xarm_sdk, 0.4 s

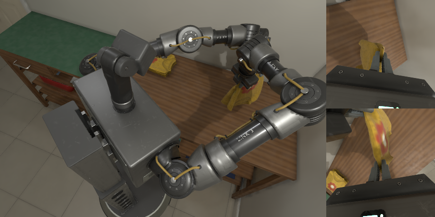R 590 -97 262, 33 7 -94, -13 -98 -12, 8. L 725 -108 261, 27 -38 -88, -12 -92 36, 8. Base. Camera -74 -320 942, 36 40 -84, 79 -61 4
right.set_servo_cartesian([589.7, -97.2, 262.1, -172.8, -18.6, -9.6])
right.set_gripper_position(63)
left.set_servo_cartesian([725.2, -108.5, 260.9, 157.6, -17.4, -0.5])
left.set_gripper_position(61)
base.move(0.0, 0.0, 0.0)

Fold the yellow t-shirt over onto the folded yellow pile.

right.set_servo_cartesian([590.1, -97.4, 262.9, -172.2, -10.5, -8.9])
right.set_gripper_position(59)
left.set_servo_cartesian([726.4, -108.4, 262.2, 157.0, -15.6, -1.2])
left.set_gripper_position(59)
